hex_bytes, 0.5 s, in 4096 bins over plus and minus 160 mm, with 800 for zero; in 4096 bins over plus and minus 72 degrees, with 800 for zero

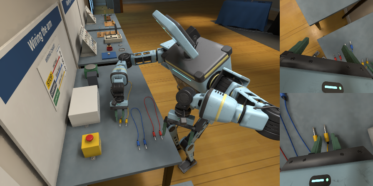R -145 787 756, 1 92 -40, -100 1 -2, 31. L 159 626 480, -13 95 -28, -90 0 43, 110. Base. Camera 818, -1 61 80, 100 2 0

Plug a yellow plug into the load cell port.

7BF7FE8827F87FD804B7F800800800800800800000800800800
